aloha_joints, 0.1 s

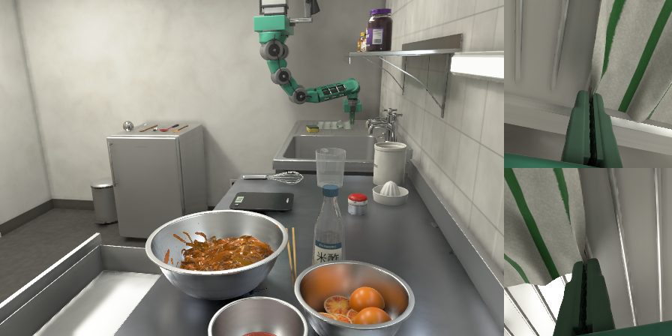R joints -25 21 8 72 136 124 73, 498 -7 922, 1 0 -100, 100 -3 1, 2. L joints 1 5 23 73 136 126 43, 505 246 921, 1 0 -100, -100 2 -1, 2. Torso joints 585. Base. Camera 332 -2599 1360, -19 94 -27, 98 19 -3
[0.021, 0.095, 0.402, 1.279, 2.366, 2.205, 0.748, 0.02, -0.434, 0.366, 0.133, 1.254, 2.378, 2.169, 1.272, 0.02, 0.585, 0.000, 0.000, 0.000]

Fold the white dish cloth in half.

[0.027, -0.094, 0.507, 1.481, 2.289, 2.325, 0.664, 0.00, -0.478, 0.196, 0.229, 1.461, 2.257, 2.324, 1.215, 0.04, 0.585, 0.000, 0.000, 0.000]
